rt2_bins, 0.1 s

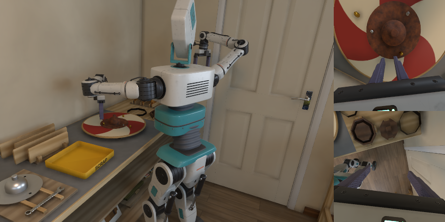R 316 -478 359, 0 0 -100, 0 -100 0, 128. L 569 210 71, 1 0 -100, -91 42 -1, 30. Base. Camera -810 904 684, 68 -64 -35, -67 -74 5

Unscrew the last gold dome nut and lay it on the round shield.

0 128 128 128 128 128 128 0 119 130 128 128 129 88 196 128 128 128
